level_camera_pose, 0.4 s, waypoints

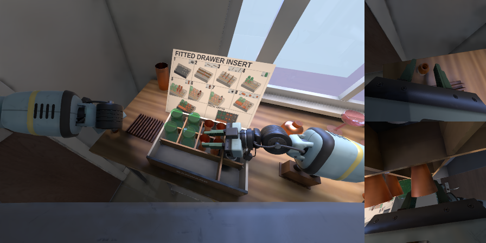R 92 405 232, -87 43 24, -27 -1 -96, 41. L -322 419 327, -53 71 46, 66 0 75, 46. Base. Head 0 52. Camera 493, 0 79 62, 100 0 0
R523601308413543524473499404041 L419605332447571546566500575046 B500500500 E500500

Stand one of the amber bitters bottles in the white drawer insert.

R523603308413544524473499404031 L419605332447571546566500575006
